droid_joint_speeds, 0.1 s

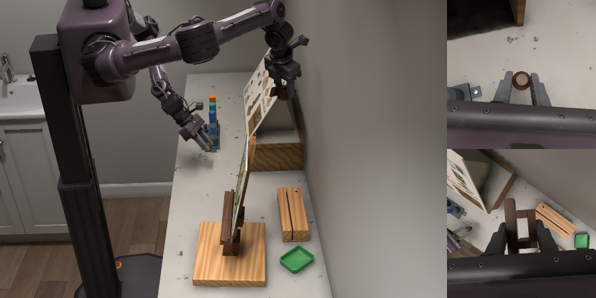R joints 112 31 -108 80 -71 20 111, 603 -131 411, 15 20 -97, 53 -85 -9, 42. L joints 33 54 -100 114 18 -42 -122, 368 99 88, 57 -29 -77, -46 -89 0, 26. Torso joints 914. Base. Camera 248 -1556 1161, 9 83 -55, 99 -13 -4

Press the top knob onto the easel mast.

[-0.01, 0.05, -0.02, -0.02, 0.02, 0.02, -0.06, 0.70, 0.01, -0.06, 0.01, -0.01, -0.03, -0.07, 0.00, 1.00, 0.000, 0.017, -0.066, -0.15]
